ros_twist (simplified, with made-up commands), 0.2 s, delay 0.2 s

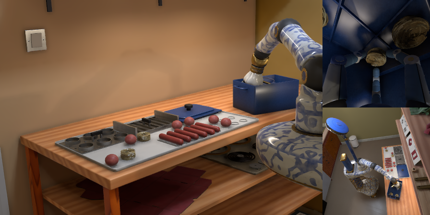R 618 -389 32, 28 4 -96, 11 99 8, 54, tips 0 -36 147, 31 17 147, -30 17 147. Base. Camera -552 1186 505, 73 -64 -25, -67 -74 -4

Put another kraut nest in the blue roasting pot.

twist: {linear: {x: -0.028, y: -0.008, z: 0.227}, angular: {x: 0.00, y: 0.00, z: 0.00}}
gripper: {position: 0.055}
thumb: {thumb_x: 0.000, thumb_y: 0.000, thumb_z: 0.000}
index: {index_x: 0.000, index_y: 0.000, index_z: 0.000}
middle: {middle_x: 0.000, middle_y: 0.000, middle_z: 0.000}
cmd_vel: {linear: {x: 0.000, y: 0.000}, angular: {z: 0.00}}
